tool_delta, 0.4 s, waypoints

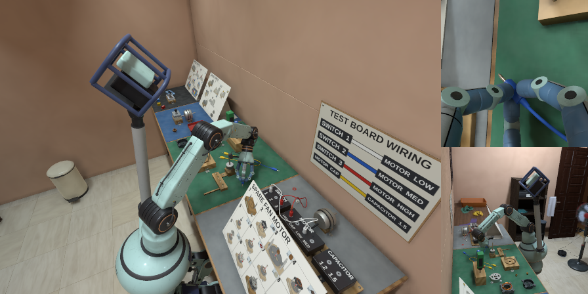R 46 858 857, -20 76 -62, 11 65 75, 7, tips 0 -10 142, 12 4 144, -12 3 143. Base. Camera 899, -5 59 80, 100 9 0

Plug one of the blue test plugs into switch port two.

R502483480500500500493t500502499i488497493m513499494
